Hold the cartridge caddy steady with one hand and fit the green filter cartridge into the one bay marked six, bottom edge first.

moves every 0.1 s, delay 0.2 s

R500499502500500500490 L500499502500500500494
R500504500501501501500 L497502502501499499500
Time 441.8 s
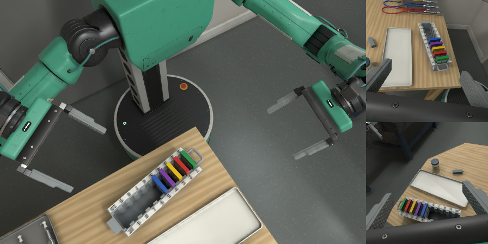C564 R456625293580551468460505408110e362675318 L554646314422555472466500594110e612672403

R500511498502502503480 L491506502501498497495
R499521495503503506500 L483512502503497495500
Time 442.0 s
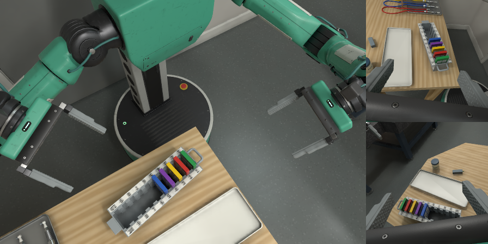C564 R456625293580551468460505408101e362675318 L554646314422555472466500594104e612672403

R498532492504505508490 L476518503504495493494
R497542489506507510500 L470523503506494491500
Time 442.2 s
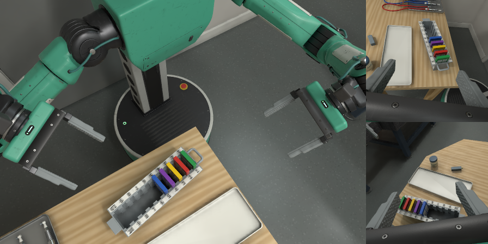C564 R456629292577554468458506409090e363676319 L552648314424558471464500593099e612672403

R497548487507508512490 L464528504507493489494
R496553485508509514500 L460531504507492488500
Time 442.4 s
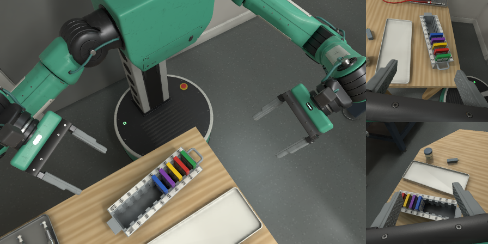C564 R455639289571562466453506412080e363680320 L544654315430565470459498591093e611672402

R496554486508509514490 L461531504507491488495
R496554486508509513500 L461531505508491488500
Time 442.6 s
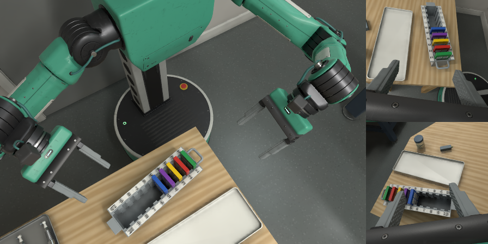C564 R454651285562571466446507416070e362682322 L535661315438573470454497589087e610671400

R496553487508509513490 L461532505508492488494
R495553487508509514500 L461533505507492488500
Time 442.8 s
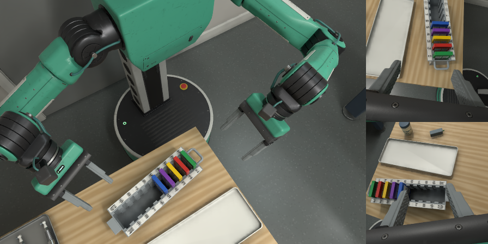C564 R454660283554577467442506419060e361682323 L529666316445578470449497586082e609670398

R495552487507509514500 L463533505507492488500
R496547489506508512500 L467530505506493490500
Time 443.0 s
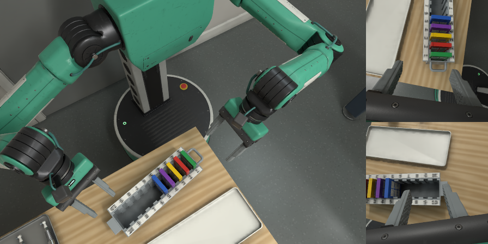C564 R453672279544584469436506424050e360682324 L520674317455585472443497582076e605669393

R497539490506507510500 L472525504505495491500
R498530493504505507500 L479519504504496493500
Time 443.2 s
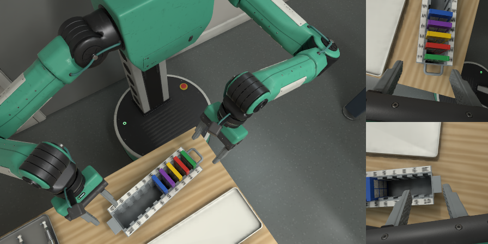C564 R452684276533590471430503428050e359679325 L512681318464590474438498579076e601667388

R499519496502504504500 L487513503503497496500e487503490
R499510499501502503500 L493507502501498498500e491505494
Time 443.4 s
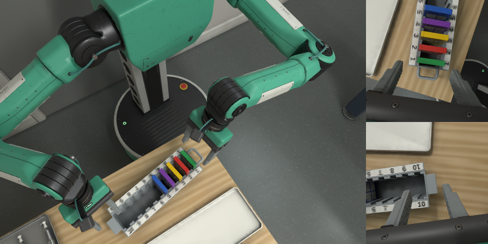C564 R451693273525593474427501432050e358674323 L506687318472593476435500576076e594666382

L498502502
R500499502
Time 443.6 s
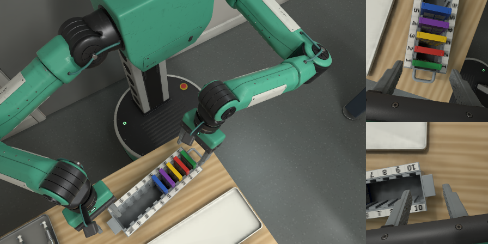C564 R451696273523594474425500434050e358674323 L504689319474594477434500575076e593667381

hold
hold
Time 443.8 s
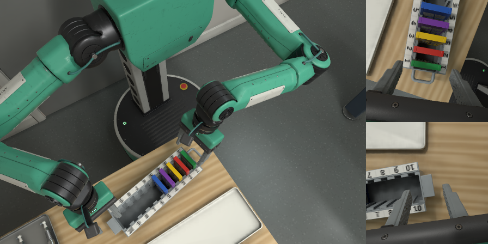C564 R451696273522594475425499434050e358674323 L504690319474594477433500574076e592667381

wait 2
R500498502 L500498502
R500498503
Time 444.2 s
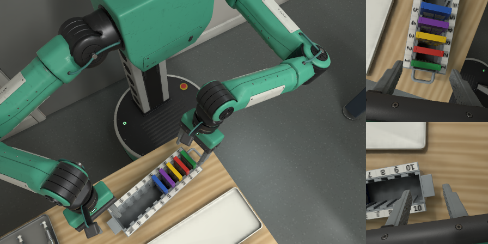C564 R451696273522594475425500434050e358674323 L504690319474594477433500575076e592667381

hold
hold
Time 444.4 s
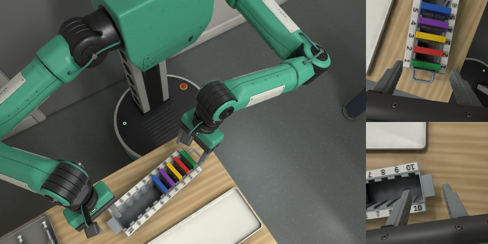C564 R451696273522594475425500434050e358674323 L504689319474594477433500575076e592667381

R500500501 L500500501
R502505499 L499505500
R503510498501500500500 L497512499500501500500
